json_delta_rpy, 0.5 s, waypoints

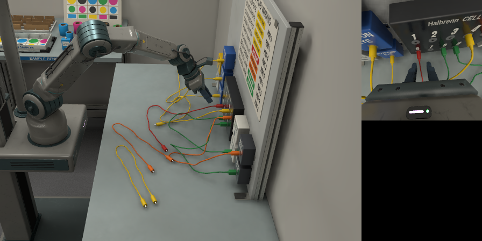R 692 76 110, 58 -2 -82, -4 -100 0, 25. Base. Camera 494 -1257 968, 5 81 -59, 100 -3 4

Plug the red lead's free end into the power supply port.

{"arm": {"position": {"x": -115.8, "y": -116.4, "z": 15.6}, "rotation": {"roll": -0.2, "pitch": 0.2, "yaw": -33.6}, "grip": 0.26}, "base": {"forward": 0.1, "left": 0.0, "turn_left": 0.0}}
